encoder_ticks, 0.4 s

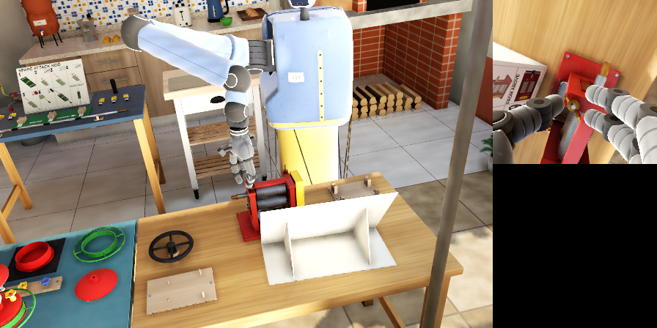R joints 125 42 -124 117 -71 18 -51, 685 -252 239, 0 0 -100, -85 -52 -1, 23, tips 0 -24 177, 15 22 178, -15 22 178. Torso joints 656. Base. Camera 1887 -82 1039, -85 -11 -52, -7 99 -11
3472,2529,640,3377,1244,2256,1466,23,0,-24,177,15,22,178,-15,22,178,656,0,0,2048

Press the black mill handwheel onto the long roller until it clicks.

3465,2585,607,3325,1228,2239,1556,60,0,-42,177,15,41,178,-15,40,178,656,0,0,2048
